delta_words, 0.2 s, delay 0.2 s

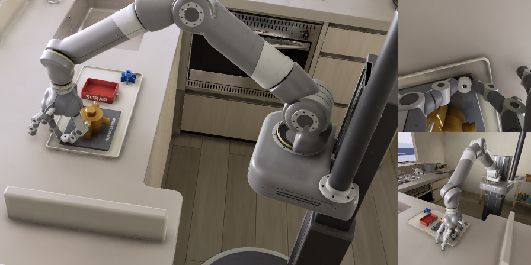R -279 1114 1206, 0 100 0, -92 0 39, 20, tips 0 -23 175, 30 95 176, 0 20 177, -30 95 176. Camera 1150, 7 66 75, 99 -11 0

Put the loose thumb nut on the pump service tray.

R right 0 tipaway 0 open 8t500496500i500501499m500503500r500501500
